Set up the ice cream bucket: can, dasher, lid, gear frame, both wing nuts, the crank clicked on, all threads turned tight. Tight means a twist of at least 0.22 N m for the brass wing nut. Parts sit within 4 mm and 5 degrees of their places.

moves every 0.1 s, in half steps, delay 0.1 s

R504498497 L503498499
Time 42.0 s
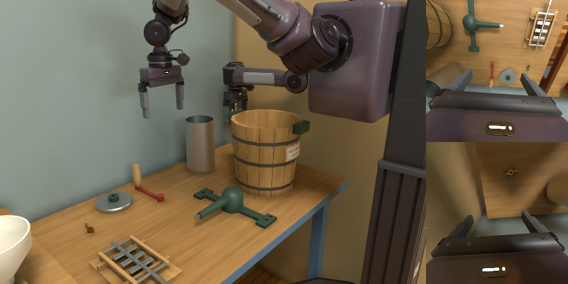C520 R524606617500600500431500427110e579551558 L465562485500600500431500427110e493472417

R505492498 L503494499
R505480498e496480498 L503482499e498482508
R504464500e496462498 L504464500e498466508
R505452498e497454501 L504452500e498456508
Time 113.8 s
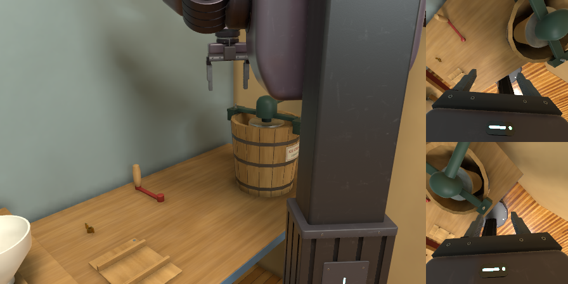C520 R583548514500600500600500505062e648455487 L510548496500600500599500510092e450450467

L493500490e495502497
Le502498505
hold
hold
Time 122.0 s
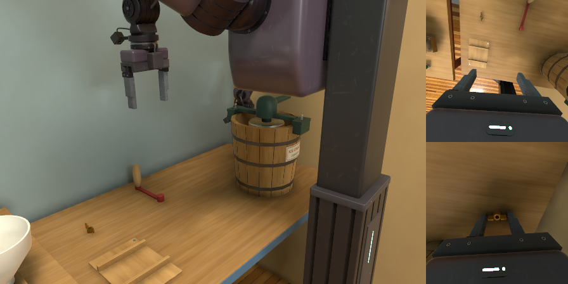C520 R532641590500600499551500586042e570515557 L461548455500600499561501579092e440450389

hold
hold
R497476501 L485520500500488500470e481528507
R494450504502496501500 L469546501500472500500e471546511
R486424511500490500500 L451570501500458500500
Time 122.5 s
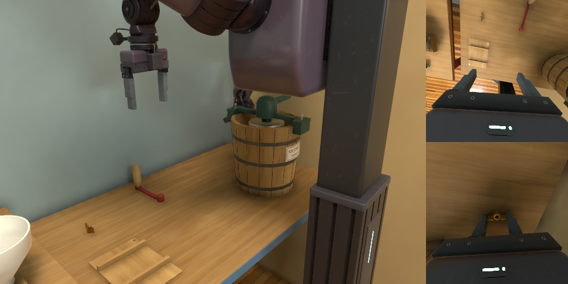C520 R532637591500600500551500586041e572511558 L459551455500600499555501583092e437456390

R479404512498484499500 L441584503502448501500e468564512
R474390508500480500500 L435590503502444501500e469574505
R472386498501476498500 L433594502501444503500e473578510
R473386483501476498500 L434594504501442503500e477582507
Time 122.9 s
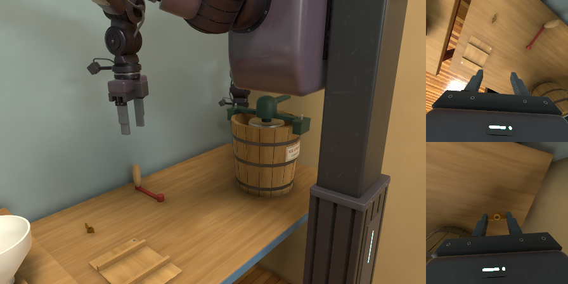C520 R527616593500600500539500592041e576497561 L445570457501600499519501598062e431471392

R473388468498476499500 L434594504502442501500e483576512
R475394455498476499500 L434594504502442501500e488570512
R478398443498476499500 L434592504502442501500e492568521
R480402433500478500500e515458496 L433594506501442503500e493558530
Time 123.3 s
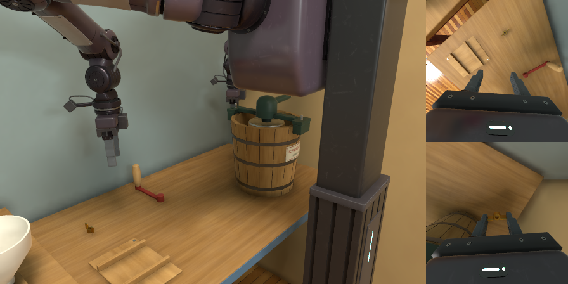C520 R520592586500600500521500598041e582485561 L431591458501600499475501597062e428487394

R484406426500478500500e513458495 L432592508501442503500e495552540
R489410420498476499500e511462494 L435590507502444501500
R494418413498476499500e510468493 L439588507502446501500
R498420411498476499500 L448572507502456501500
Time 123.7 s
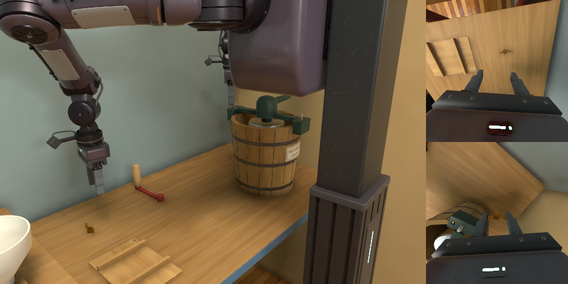C520 R517574572500600500505500600041e586478560 L418610459501600499440501580062e428495401

R502424406498476499500e502462490 L463550505502468501500
R507428404498478499500e499456488 L480524504504482502500
R513432407498478499500e499448484 L496506503502494501500
R512446422498482499500e498454486 L502498501
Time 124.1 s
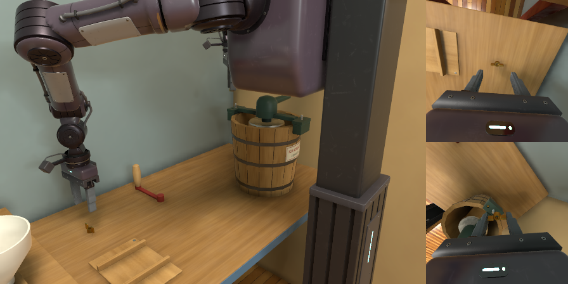C520 R518555550500600500485500599041e590467556 L409622460501600500422500562062e429504406

R514462442498488499500e497466488
R508480468498494499500
hold
hold
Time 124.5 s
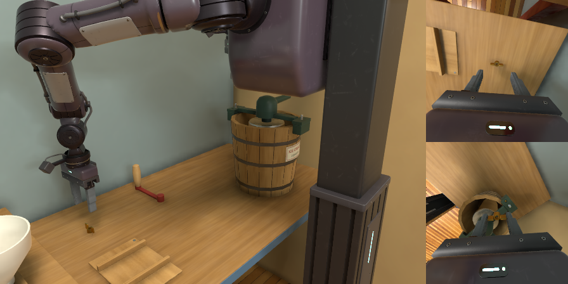C520 R520548539500600500477500597041e590462554 L409622460500600500422500562062e429504407

hold
hold
R502498496
L501506498
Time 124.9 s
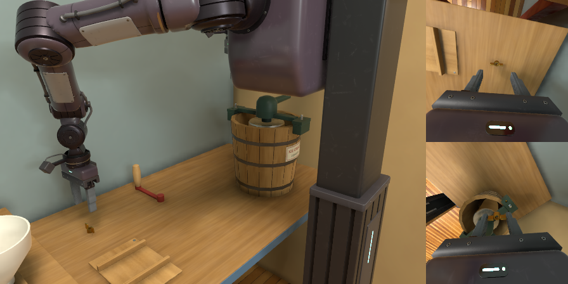C520 R520548540501600500477500597041e590462555 L409622460500600500422500562062e429504406

L501524498
L504542497
L504556497
L501558498501502503500
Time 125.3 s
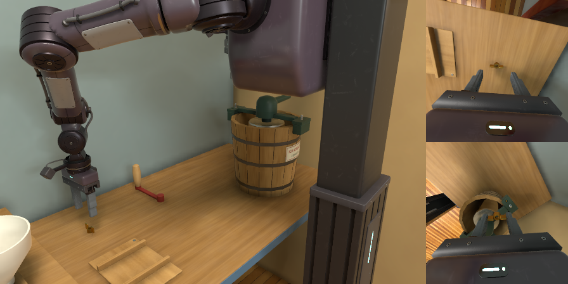C520 R520548539500600500477500597041e590462554 L409629460501600500422501562062e430510410

L501550498
L503538499
L503524499
L503510499
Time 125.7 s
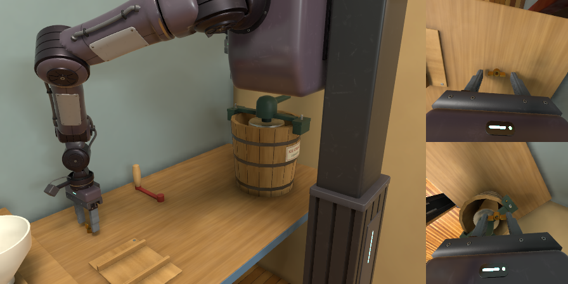C520 R520548539500600500477500597041e590462555 L409640460500600500422500563062e433516413

L501502498
hold
L501498498500500500466
hold
L503498499
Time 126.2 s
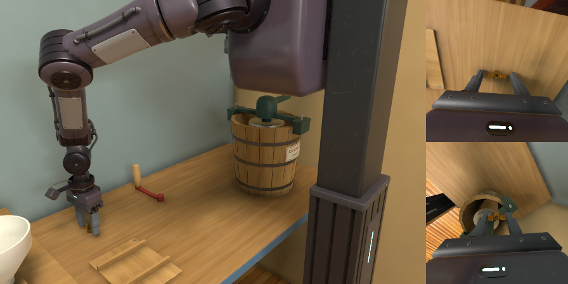C520 R520548539500600500477500597041e590462555 L409641460500600500422500563062e433516414

hold
hold
hold
hold
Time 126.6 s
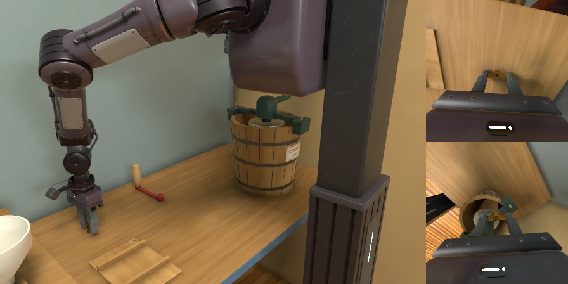C520 R520548539500600500477500597041e590462555 L409641460500600500422500563041e433516414

hold
hold
L501498498
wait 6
L500498500
hold
hold
hold
R478498481500490500500 L504476502
